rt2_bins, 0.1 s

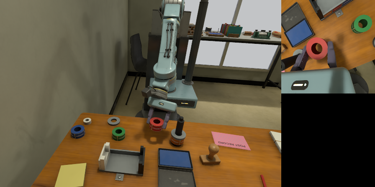R 642 -92 80, 61 -21 -76, -33 -95 0, 49. Camera 1127 -105 465, -87 -5 -49, -9 100 5

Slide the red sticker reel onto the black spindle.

0 127 129 134 128 128 115 117
